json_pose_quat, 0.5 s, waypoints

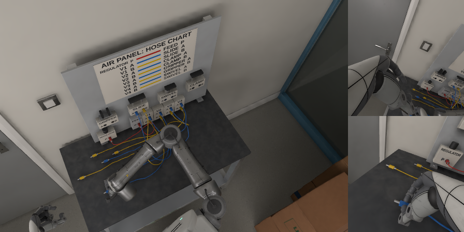R 546 77 22, 6 33 -94, 97 -23 -2, 0, tips 18 40 122, 20 62 122, 7 49 67, -11 47 60. L 463 279 449, 15 -80 -59, -97 -24 8, 13, tips 16 -30 122, 18 -72 123, 7 -47 80, -11 -43 71. Base. Camera 9 137 1598, 36 -35 -87, -66 -75 2
{"right": {"position": [0.546, 0.077, 0.022], "rotation": [0.112, -0.774, -0.610, -0.127], "gripper": 0.000, "thumb": [0.018, 0.040, 0.122], "index": [0.020, 0.062, 0.122], "middle": [0.007, 0.049, 0.067], "ring": [-0.011, 0.047, 0.060]}, "left": {"position": [0.463, 0.279, 0.449], "rotation": [0.308, 0.712, -0.536, 0.334], "gripper": 0.013, "thumb": [0.016, -0.030, 0.122], "index": [0.018, -0.072, 0.123], "middle": [0.007, -0.047, 0.080], "ring": [-0.011, -0.043, 0.071]}, "base": [0.000, 0.000, 0.000]}

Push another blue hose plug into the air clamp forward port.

{"right": {"position": [0.504, 0.007, 0.086], "rotation": [0.112, -0.774, -0.610, -0.126], "thumb": [0.019, 0.050, 0.117], "index": [0.021, 0.052, 0.117]}, "left": {"position": [0.462, 0.279, 0.449], "thumb": [0.017, -0.030, 0.123], "middle": [0.007, -0.047, 0.079], "ring": [-0.011, -0.044, 0.070]}}
